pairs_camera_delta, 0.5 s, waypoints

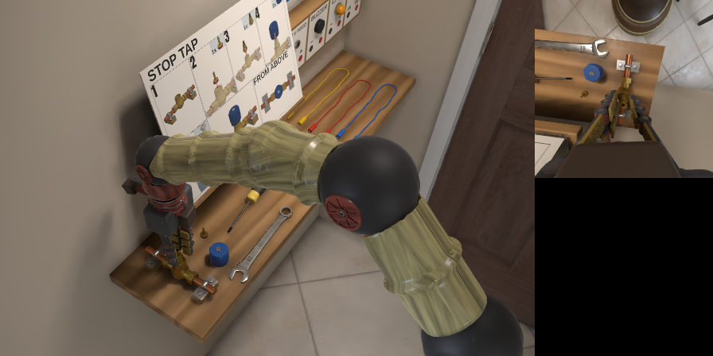R -181 149 1139, -2 64 77, -42 69 -59, 23. Camera 1040, 3 -67 -74

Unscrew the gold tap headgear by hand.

position x=+0 y=+0 z=+0 rotation rx=+0.0 ry=-0.7 rz=-0.8 grip=-12
